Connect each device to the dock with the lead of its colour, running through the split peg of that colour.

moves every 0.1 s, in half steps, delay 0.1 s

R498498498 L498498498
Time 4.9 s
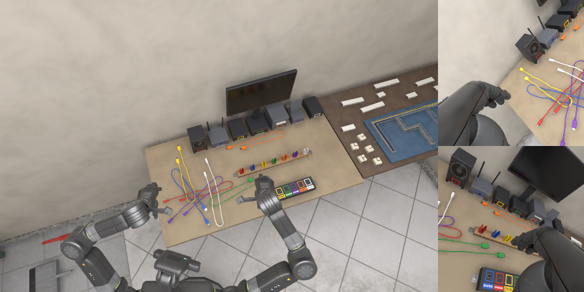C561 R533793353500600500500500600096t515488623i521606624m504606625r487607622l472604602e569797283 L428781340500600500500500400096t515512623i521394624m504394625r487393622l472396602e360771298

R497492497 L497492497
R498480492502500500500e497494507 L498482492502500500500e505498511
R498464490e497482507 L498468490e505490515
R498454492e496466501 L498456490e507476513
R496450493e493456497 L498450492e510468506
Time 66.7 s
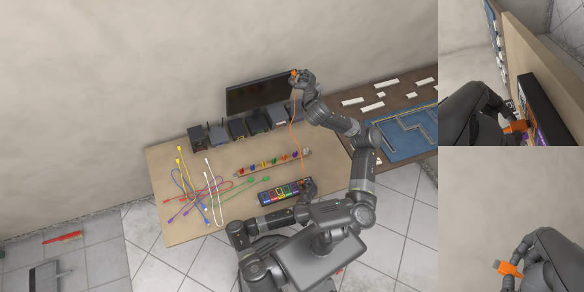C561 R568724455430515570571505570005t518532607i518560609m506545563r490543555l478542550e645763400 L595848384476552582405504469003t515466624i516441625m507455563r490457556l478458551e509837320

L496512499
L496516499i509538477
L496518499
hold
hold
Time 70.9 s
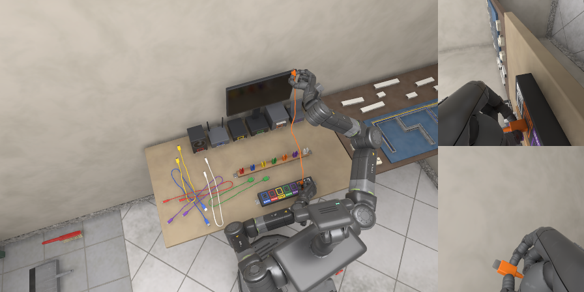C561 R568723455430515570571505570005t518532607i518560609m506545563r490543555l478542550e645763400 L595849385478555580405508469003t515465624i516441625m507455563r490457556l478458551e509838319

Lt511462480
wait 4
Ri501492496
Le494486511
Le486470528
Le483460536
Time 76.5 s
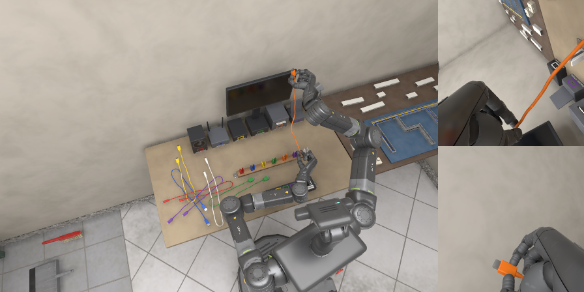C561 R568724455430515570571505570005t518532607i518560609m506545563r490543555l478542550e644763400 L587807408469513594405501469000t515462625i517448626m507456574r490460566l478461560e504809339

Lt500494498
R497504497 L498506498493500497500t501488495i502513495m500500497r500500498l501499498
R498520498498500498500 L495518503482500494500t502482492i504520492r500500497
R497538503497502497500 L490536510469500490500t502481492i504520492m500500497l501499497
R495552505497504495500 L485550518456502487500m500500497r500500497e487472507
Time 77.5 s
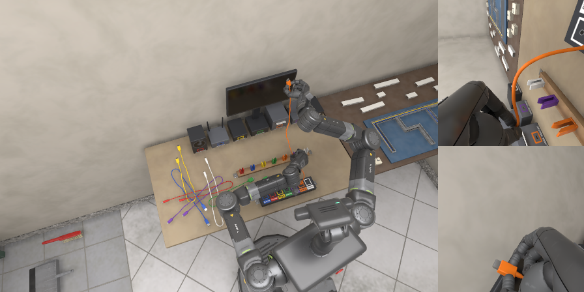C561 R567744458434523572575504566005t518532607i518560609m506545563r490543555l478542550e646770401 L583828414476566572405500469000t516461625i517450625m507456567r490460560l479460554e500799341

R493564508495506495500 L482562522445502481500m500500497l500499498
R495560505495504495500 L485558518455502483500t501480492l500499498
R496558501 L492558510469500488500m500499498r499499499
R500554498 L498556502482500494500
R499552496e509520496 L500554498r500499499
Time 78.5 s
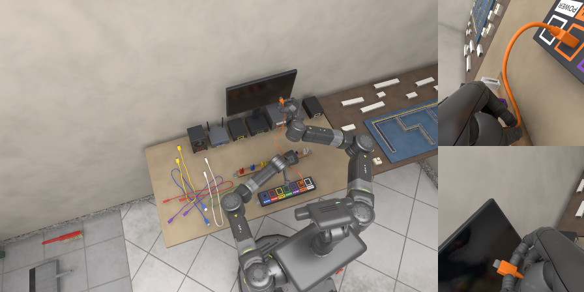C561 R566782462446544571581504559005t518532607i518560609m506545563r490543555l478542550e645781401 L580854418487591539405500470000t516461625i517450625m507455563r490457556l478458551e505804341

R534602517465514473500t500506497e492514502
R546586514472510475500t500505498
R543564511478508482500
R528536504485506489500
R512514499
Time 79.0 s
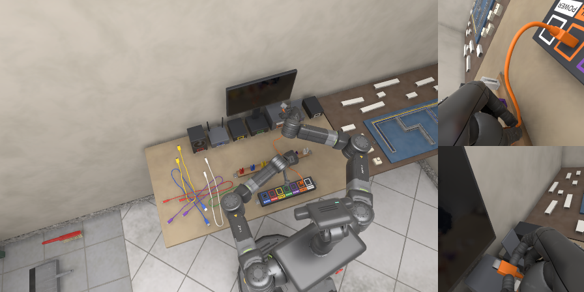C561 R575807466464572560587501550005t518532607i519559608m506545563r490543555l478542550e643785401 L580854418487591539405500470000t516461625i517450625m507455563r490457556l478458551e505804341

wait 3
R500496498
hold
R500496498
R500496498
hold
R500496498
hold
Lt501480493
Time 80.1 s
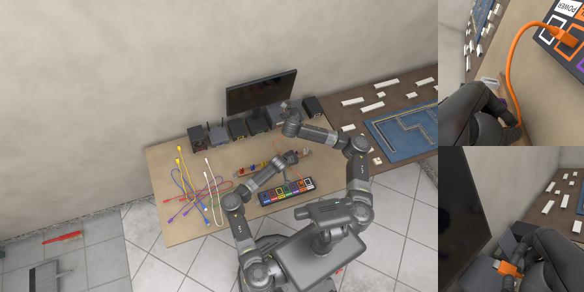C561 R576808467466573559587501549005t518532607i519559608m506545563r490543555l478542550e643786401 L580854418487591539405500470000t516461625i517450625m507455563r490457556l478458551e505804341

Lt501487495i502510496m500501502r500501502l501501501
Lt500500498i500496499m500501506r500501504l501501503
Lt499510499i498486500m500503509r500502508l501502507
Lt499512500i498484500m500501508r500501505l500501505
Lt499511501i498487500m499500506
Lt500504500i499495500m499500502r500500502l500500502
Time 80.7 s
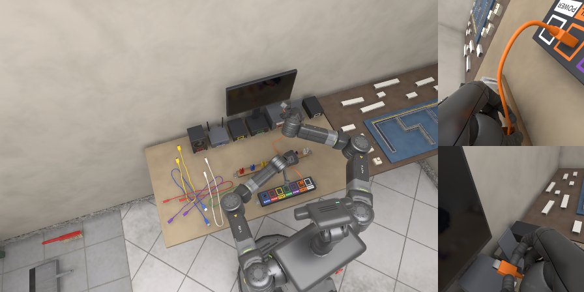C561 R576808467466573559587501549005t518532607i519559608m506545563r490543555l478542550e643786401 L580854418487591539405500470008t515470624i515437625m507457572r490459562l478460557e505804341

Rt501506497i501493496 Lt500501500m500499501
Li500501500r500500502
Lr500500502l500500501
L500492498
L500468498
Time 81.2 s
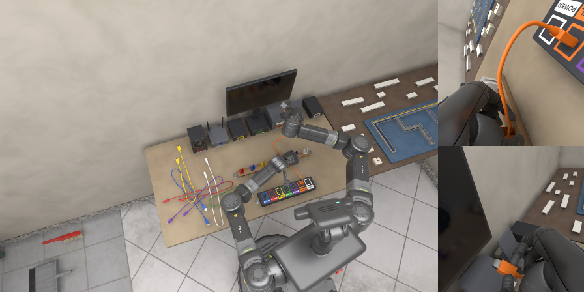C561 R576808467466573559587501549005t519532607i519559608m506545563r490543555l478542550e643786401 L580854418487591539405500469012t515472624i515434625m507456574r490459565l478460559e505804341

L495438497l501500501
R501502496 L479412490502498502500e471444506
R501508494498500498500 L461402480e449422501
R502516491493502495500 L431412466502496502500e425432484
R504524491490502494500 L408430453500494502500e408456465
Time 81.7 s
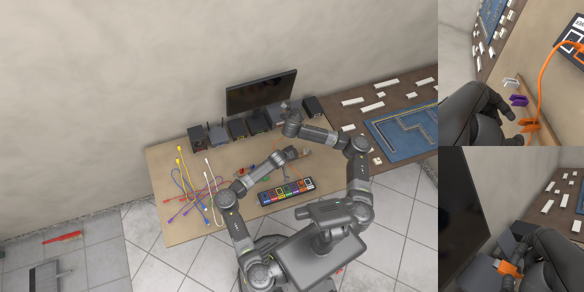C561 R577809466466574558587501549005t519532607i519559608m506545563r490543555l478542550e643786401 L574835416486590541405500469012t515472624i515434625m507456574r490459566l479461560e498793342

R504526491490502494500 L396442445500492502500e403470452
R506526490489502494500 L398442445500494502500e410476446
R506528490489504494500 L397442443503494503500e417482440
R508532490489504494500 L395444443503492503500
R508544488486506493500 L395448443501490504500
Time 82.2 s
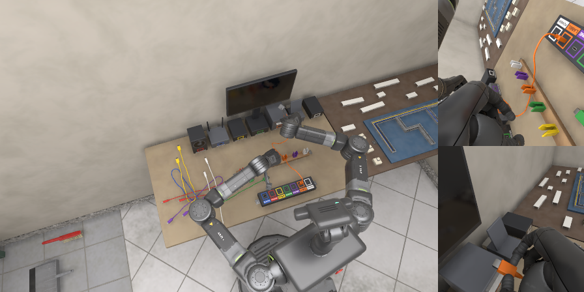C561 R578818464472581551588501547005t519532607i519559608m506545563r490543555l478542550e642787401 L547820402482589542407499463012t515472624i515434625m507456574r490459566l479461560e474785329

R507558486481508490500 L393450442501488504500
R507578484477512487500 L394458439503488505500
R508594482472514486500e466526501 L396466439505486505500
R508608480472516486500e459532499 L404476443505484505500
R508608480472518486500t500507497e454538496 L415482449505482505500
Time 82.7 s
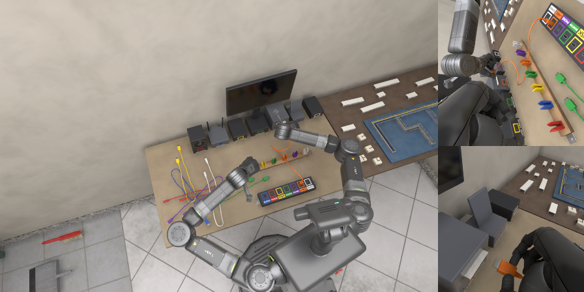C561 R581839460485592535593500538005t519532607i519559608m506545563r490543555l478542550e637793401 L519809387474587543412497452012t515472624i515434625m507456574r490459566l479461560e455780307

R508592482475514487500t500506497i501493497e454534496 L432486460503486505500
R508566488481510490500t500507497 L452490470501490506500
R505534495490506494500t500508496i501492496 L476494483501494504500
R502510498t500506497i501493497
hold
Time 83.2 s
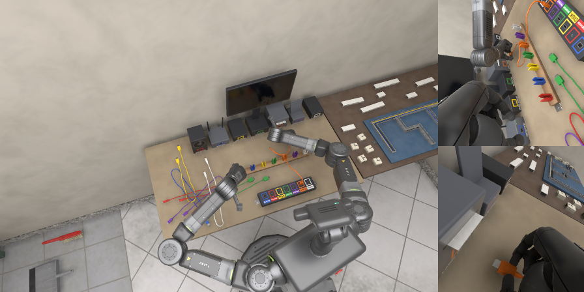C561 R583858456497598520596497528005t518532607i518559608m506545563r490543555l478542550e627801400 L505806379467584542417495444012t515472624i515434625m507456574r490459566l479461560e448778292

hold
hold
hold
L500498500
hold
hold
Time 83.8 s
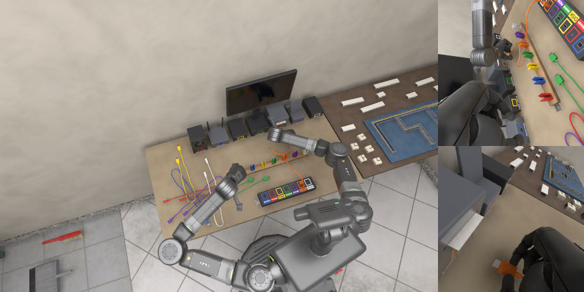C561 R583857456497598520596497528005t518532607i518559609m506545563r490543555l478542550e627801400 L505806379466584542417495444012t515472624i515434625m507456574r490459566l479461560e449778292

hold
R496498519506496501500
R488498539514494499500 L502498498
R485498544514494499500
R488496539510494500500t500507496i501492495
R493496524t500506497i501493496
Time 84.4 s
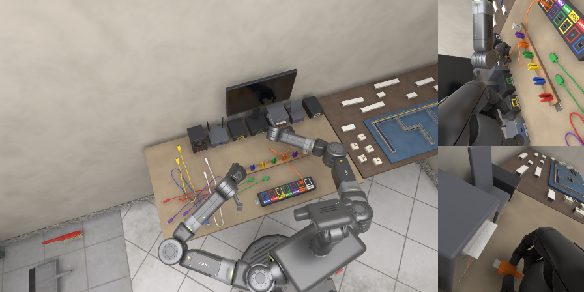C561 R581858463496596527595495531005t518532607i518559609m506545563r490543555l478542550e624801400 L506806379467584542417495444012t515472624i515434625m507456574r490459566l479461560e449778292

hold
hold
hold
hold
hold
R502500498
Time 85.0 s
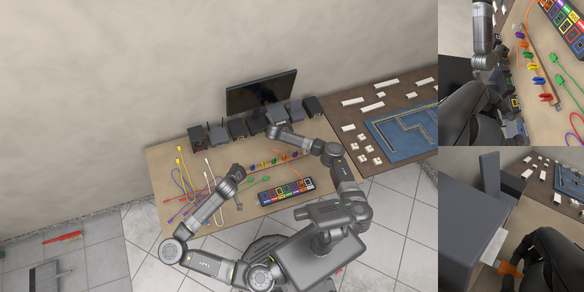C561 R580857467496596529594494533005t518532607i518559608m506545563r490543555l478542550e622801400 L506806379467584542417495444012t515472624i515434625m507456574r490459566l479461560e449778292

hold
hold
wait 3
R498496509
R494494518500502498500
R494494518
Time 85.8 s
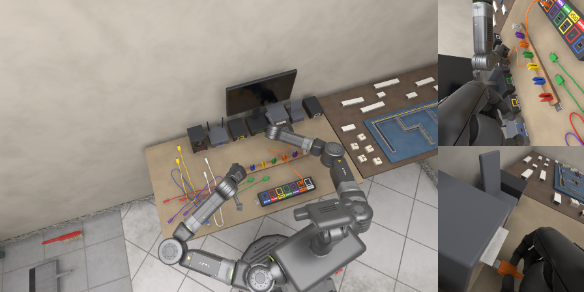C561 R580858467496596529594494533005t518532607i518559608m506545563r490543555l478542550e621801400 L506806379467584542417495444012t515472624i515434625m507456574r490459566l479461560e449778292

R494496511
R498498509
R498498509
R497498507t501507496i502492496
Rt502509496i502490495
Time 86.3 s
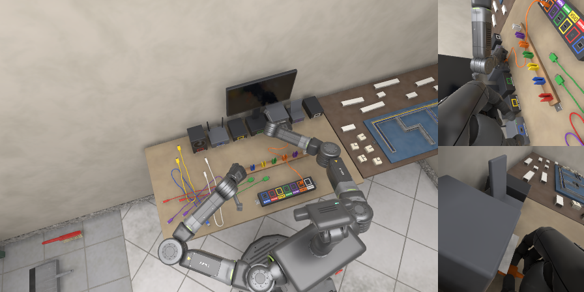C561 R579857471497596528595494532005t517532607i518560609m506545563r490543555l478542550e617800400 L506806379467584542417495444012t515472624i515434625m507456574r490459566l479461560e449778292

Rt502510495i502489494
Rt502511495i502488494
Rt503512494i503487493
Rt503513493i503486492
R498498502500500502500t503519489i503480487r500500501l500500501
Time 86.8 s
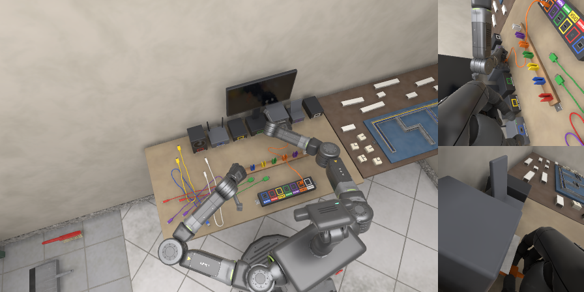C561 R579857471497596528595493532005t517532606i519560609m506545563r490543555l478542550e616800400 L506806379467584542417495444012t515472624i515434625m507456574r490459566l479461560e449779292

R497498503501504504500t504521487i502478484
R495496503501506504500t504522487i502477484
R495496505500506502500
R497496507r500500499
R496498509500502500500
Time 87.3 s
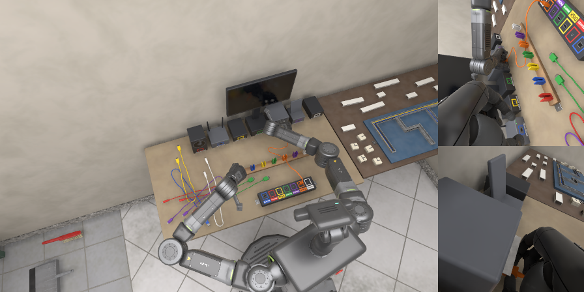C561 R578857472496596529596495528004t516533607i518560609m506545563r490543556l478542551e615800400 L505806379467584542417495444012t515472624i515434625m507456574r490459566l479461560e449779292

R496498509500502502500
hold
hold
R498496502500500500500i505478484
R500496498t503511495i502488494
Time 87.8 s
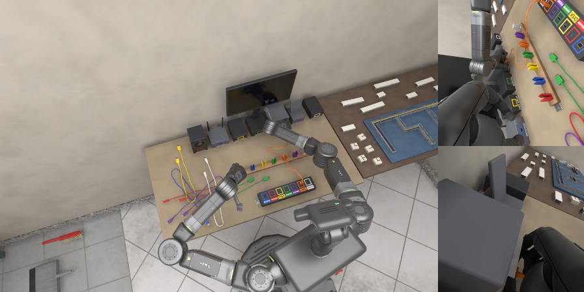C561 R578857472496596529596496527004t516533607i518560609m506545563r490543556l478542551e613800400 L506806379467584542417495444012t515472624i515434625m507456574r490459566l479461560e449779292

R503498495t500499500i500499500
R503498495i500501500
R503494493t499498500i500502500
R505476487t500498500i500503500
R509454477t500496501i500503500e535478509
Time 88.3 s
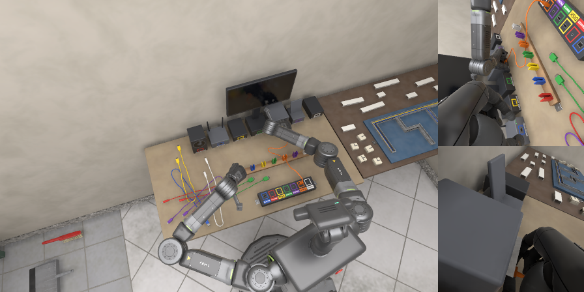C561 R578857472496596529596496527007t516531607i518562609m506545563r490543556l478542551e614800400 L505806379467584542417495444012t515472624i515434625m507456574r490459566l479461560e449778292

R516430470505494503500t500492500i499509499m500499505r500498503l500500502
R525418464509484504500t500494499m500500506r500498506l501498505
R535416462514474509500i499505499m500500506r500499505l500499503
R543424462521464512500i500501499m500500506r500500503l501498505
R545432463523460513500t501500500m500499505r500500502
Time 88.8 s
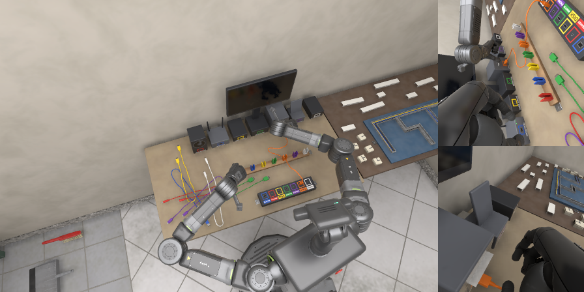C561 R583840465490593534593497537019t516524606i517571608m506544569r490541561l478540555e633794402 L505806379467584542417495444012t515472624i515434625m507456574r490459566l479461560e449779292

R546434465523458513500r500500502e624470467
R540436467521460512500m500500502r500500502l500500502e616470458
R536440469521464512500r500500502e602474453 L500498498
R529452473518470508500r500500502e584480455
R522464479514478507500e558480465
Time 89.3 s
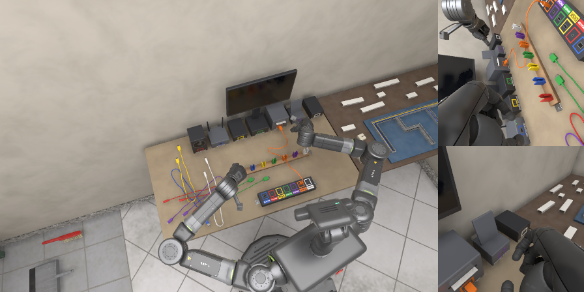C561 R593823456465582545575495566018t517524606i517570608m506544574r490541564l478539559e665787392 L506806379467584542417495444012t515472624i515434625m507456574r490459566l479461560e449778292

R510480488507488505500r500499501e531486481
R503492495r500499501e509496494
Re498500500
hold
Re498508500 L500500498
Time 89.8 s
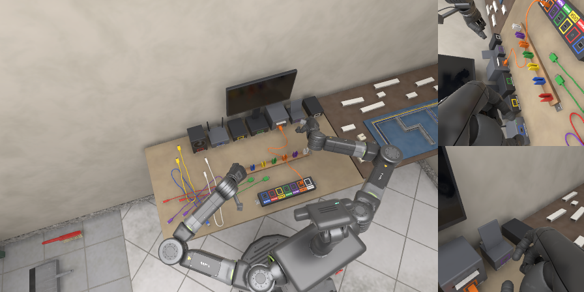C561 R596818454458578546567493573018t517524606i517570608m506544574r490540566l478539559e673784387 L506806379466584542417495444012t515472624i515434625m507456574r490459566l479461560e449779292

R498508498e495554497 L500508498e502540508
R498520498e489604494 L500520498e506582517
R500526500e479630490 L500526498e509594521
R500512500500500500500e468628485 L500514498e510574518
R503498497e470592484 Le509542512
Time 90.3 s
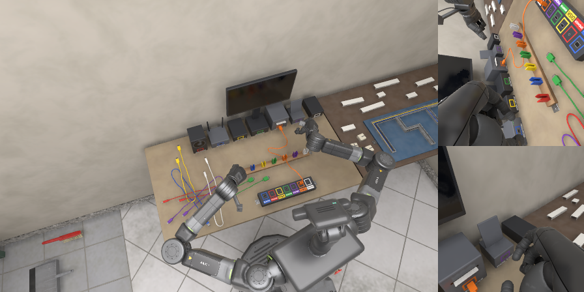C561 R595822454458579545567493574018t517524606i517570608m506544574r490540566l478539559e670802386 L506810379467584542417495444012t515472624i515434625m507456574r490459566l479461560e450792295

R505494497e486540491
hold
hold
hold
Lt500501501i500498501
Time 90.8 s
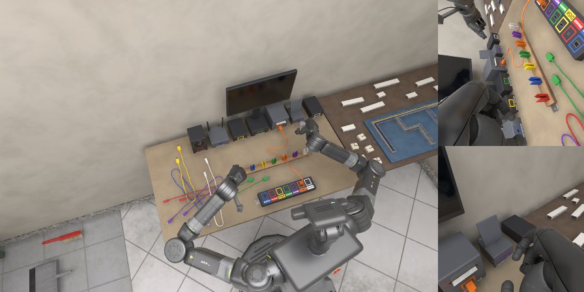C561 R596822454458579545567493574018t517524606i517570608m506544574r490540566l478539559e667814384 L506810379466584542417495444012t515472624i515434625m507456574r490459566l479461560e451797297

Lt500510502i499487502
Lt500524502i499473502
Lt500534499i500467498
Lt500530497i501474496
hold
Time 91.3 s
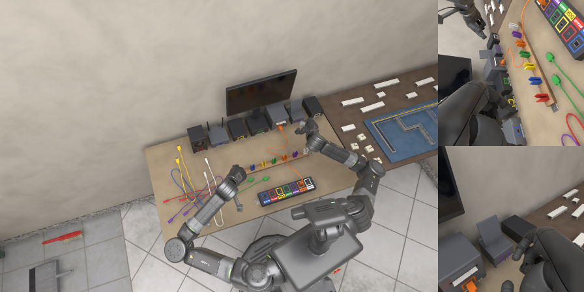C561 R596822454458578545567493574018t517524606i517570608m506544574r490540566l478539559e667814384 L506811379466584542417495444047t515494627i514408627m507456574r490459566l479461560e451797297

hold
hold
hold
Rt500499502i499501503
Rt501494510i498509512
Rt502481517i497522517
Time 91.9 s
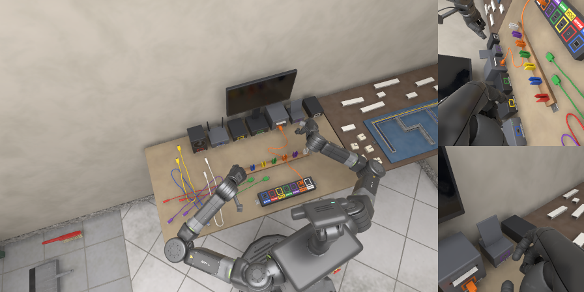C561 R596822454458578545567493574019t517523607i517571608m506544574r490540566l478539559e667814384 L506811379466584542417495444070t515512623i515397625m507456574r490459566l479461560e451797297

Rt499470515i499530512
Rt500471506i501524503
Rt497483500
Rt498493498
Ri500503499
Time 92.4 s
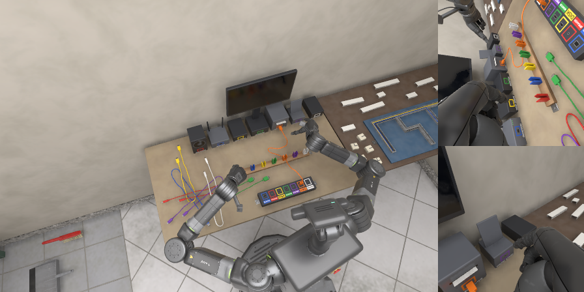C561 R596822454458578545567493574068t517490624i515602625m506544574r490540566l478539559e667814384 L506811379466584542417495444070t515512623i515397625m507456574r490459566l479461560e451797297

Rt499502501i499500500 Li500501500
R499496496499494496500t500508501i500494500 L502498500500498498500t500495502i500506501
R500494492497484488500t500513501i500488500 L506498501499496496500t500489501i500511500
R501490487494472483500t500513500i500488500 L513496503498492492500t500489501
R503488485493462477500t500512500i500489500 L518496506496490491500t500489500i500504498
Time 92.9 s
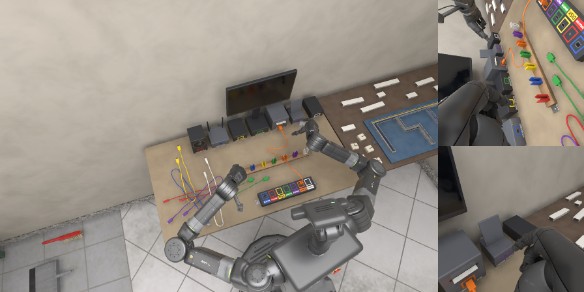C561 R596822454459580543563492577058t515496624i515595626m506544574r490540566l478539559e668813384 L506811380467585541418496443062t515508624i515406627m507456574r490459566l479461560e451797298

R502488483492456473500t500513500i500487500 L520496508496488491500t500493499i500506490
R502488483492454471500t500504500i500498500 L523498509496488491500t500496498i500511483
R500488484492454471500t501514499i501488499m500500499r500501499l501500499 L521498510495488489500t501494493i501511484
R500486482492454471500t500502500i500497500m499500500r499500500l501500500 L520498508495488489500t501489486i501510491
R500486482492454471500t500503500i500496500m500500501r500500501 L520498508496490491500t500490484i501509498
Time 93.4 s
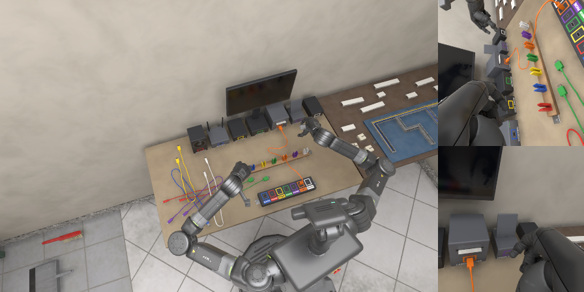C561 R597820449467592521526488596036t515511624i515581625m506544574r490540566l479539559e674805383 L512811382471589534424501435040t515494623i516421610m507456574r490459566l479461560e454798304

R500488482491452469500t500507499i500492499m500499500r500500501 L520496508496490491500t500491488i500504499
R500488482492452471500t501521496i502478495m500500497r500500498l500500498 L520496508495488489500t501490494i501503499
R500488482494454473500t500502500i500498500m500500499r499500500l500499500 L520498508495486489500t500499500i501503499
R500488484496452474500t499494501i499509501m500500501r500500501l500500501 L523498509495486489500t500498500i501507499m500500498r500500498l500500498
R500488484499450476500m500500502r500500501 L523496509495488489500t501498499i500500501m499500500r500501500l500501500
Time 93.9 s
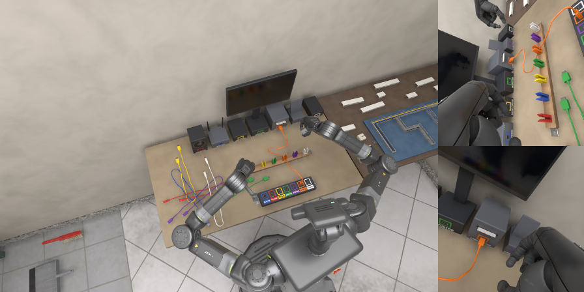C561 R598818444488599504481494598010t516528622i517563623m506543572r490540565l479539558e674800385 L518811385477593527432504427021t516479607i517430607m507456574r490459566l479461560e458798310

R505488485499448478500i499507501 L525496511495488487500t501496499
R505488487502448479500 L525498511493486487500m500500501l500500501
R508488490504448483500 L525498511493484487500
R508488490507448486500 L527498510495484487500
R510488492510448488500 L527498510495484487500
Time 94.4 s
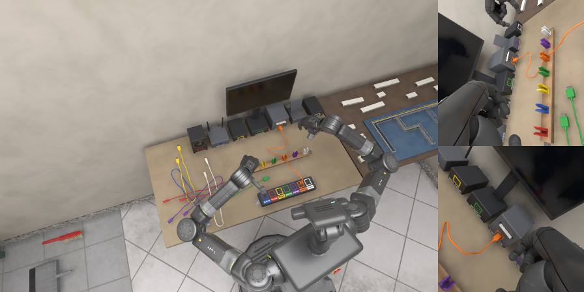C561 R600816441507600503438502579029t515517624i515578626m506543574r490540566l479539560e674797385 L525811388485597519443507418018t517476607i517430608m506456574r490460566l479461559e462799317

R511488494510446490500 L527498510495484485500
R514486497511446494500 L527498512495484485500
R514486499513446495500e519484486 L527498512493484485500
R517486502520448496500 L530498514493484485500
R520486506524450499500 L532498514493482485500
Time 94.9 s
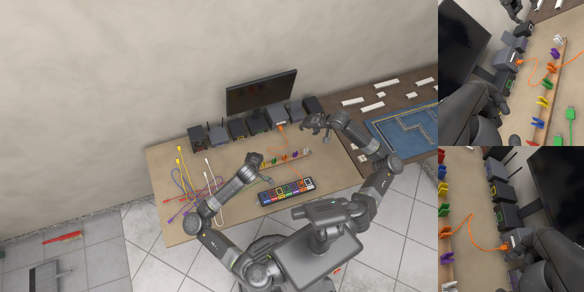C561 R603813441510598517409502540029t515517624i515578626m506543574r490540566l479539560e678794383 L533811392495599511457508410018t517476607i517430608m506456574r490460566l479461560e468800323

R521488510529452500500 L531498512492482483500
R521488514531454499500 L532498514494482483500
R522488518535458501500 L532498514494482483500
R525488521538460504500 L532498514492480483500
R527488523543464507500 L532498514492480483500
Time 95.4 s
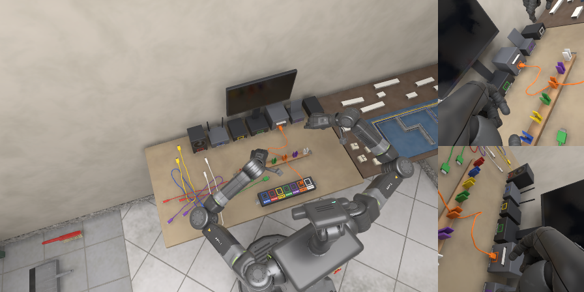C561 R608810446498590544400498499029t515517624i515578626m506543574r490540566l479539560e685790376 L542811396509599505473507404018t517476607i517430608m506456574r490460566l479461560e475802329

R526490527543468509500 L532498514492482483500
R525490529545468511500 L532498514494482483500
R525490529545470511500 L530498514495482485500
R522492526539476508500 L525500511495486487500
R517492521530480508500 L520500508495488489500
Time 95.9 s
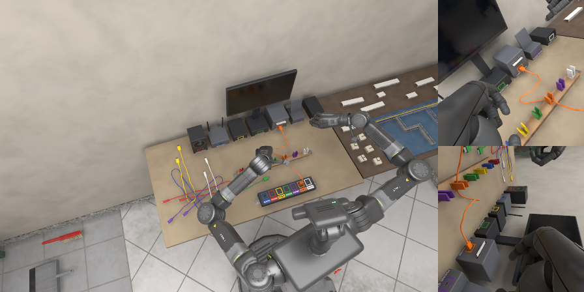C561 R615807454474565571405498468029t515517624i515578626m506543574r490540566l479539560e692778367 L551811400524597500491503400018t517476607i517430608m506456574r490460566l479461560e482803333

R509494512520488506500 L511498504496492493500
R503494505
R500496498
hold
hold
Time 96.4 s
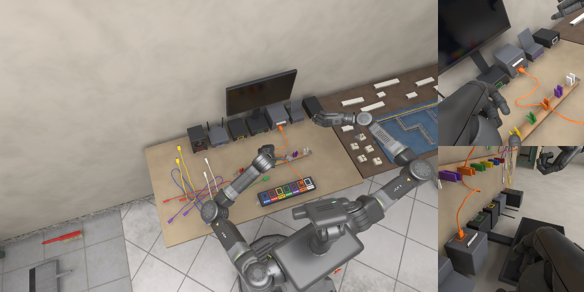C561 R617805458465553577409500459029t515517624i515578626m506543574r490540566l479539560e693777366 L555811401529596499497500400018t517476607i517430608m506456574r490460566l479461560e485804335

hold
hold
R497498497
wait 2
R497496497
B500498504
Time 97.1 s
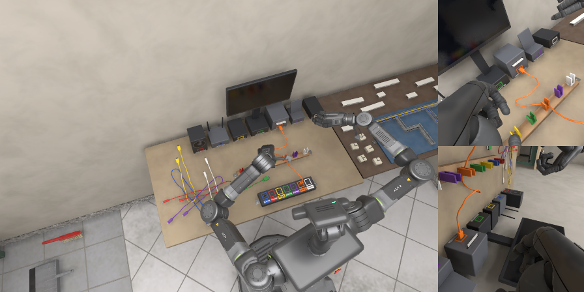C561 R617806458465553577409500459029t515517624i515578626m506543574r490540566l479539560e693777366 L555811401529596499497500400018t517476607i517430608m506456574r490460566l479461560e485804335

B499493515
B499487531
R502500500500498500500 B499480546
B499474557
L500500500 B499470565
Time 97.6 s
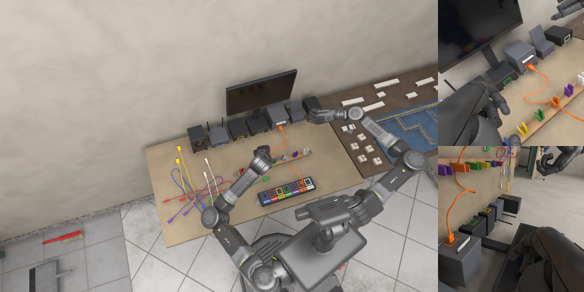C561 R605805464457553573414500449029t515517624i515578626m506543574r490540566l479539560e690777377 L549811401529596502508500400018t517476607i517430608m506456574r490460566l479461560e486804330

B499468571
B499468573
B499469571
B499471567
B499474559
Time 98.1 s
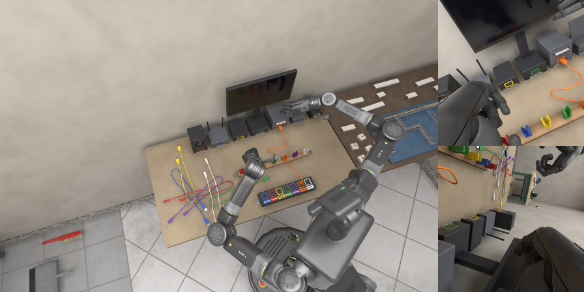C561 R573806473439553559430500429029t515517624i515578626m506543574r490540566l479539560e678777412 L535811398527596510533500406018t517476607i517430608m506456574r490460566l479461560e493804313

B499479547
B499485533
B499492518
hold
hold
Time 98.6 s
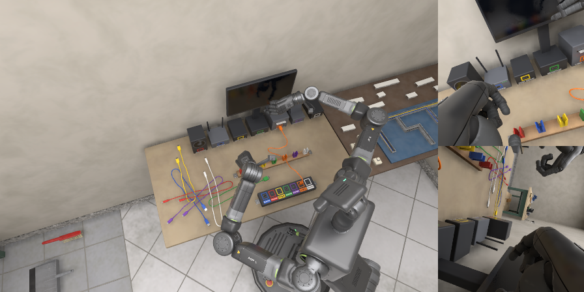C561 R556806475432553551440500420029t515517624i515578626m506543574r490540566l479539560e667777431 L528811396526596513545500411018t517476607i517430608m506456574r490460566l479461560e499804304

hold
hold
hold
L502528498t500499500i500501500
L501560496
